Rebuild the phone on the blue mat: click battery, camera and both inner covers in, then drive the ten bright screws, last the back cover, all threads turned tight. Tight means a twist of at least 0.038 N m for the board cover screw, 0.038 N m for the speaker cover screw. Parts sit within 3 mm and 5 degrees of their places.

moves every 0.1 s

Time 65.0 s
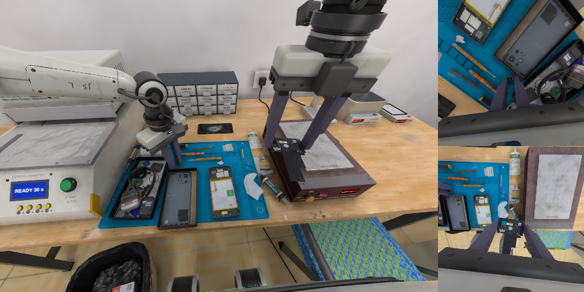C546 R537560305500600500600500495070e604489271 L464606325500600500442500419017e408512283 E495546

L500500500
L500500501500500500497
hold
L500500500
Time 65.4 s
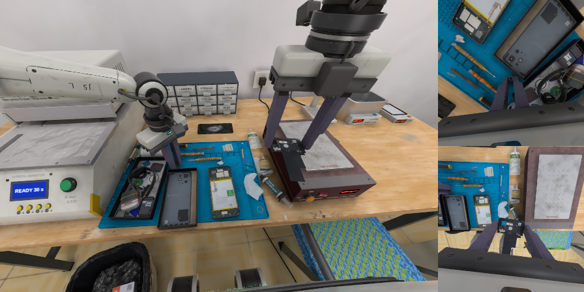C546 R537560305500600500600500495070e604489271 L463606326500600500442500418014e408512283 E495546

L500500499500500500497
hold
L500500500500500500497
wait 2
L500499500
L500495500
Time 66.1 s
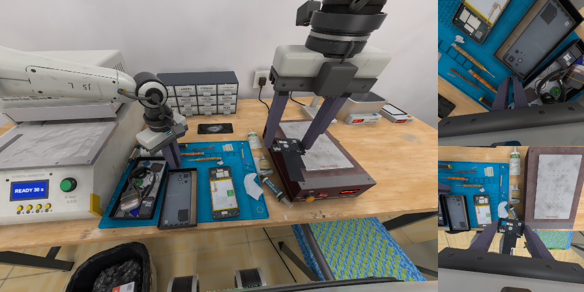C546 R537560305500600500600500495070e604489271 L463606325500600500442500419012e408512283 E495546

L500490500
L500486500
L500484500
L500487501
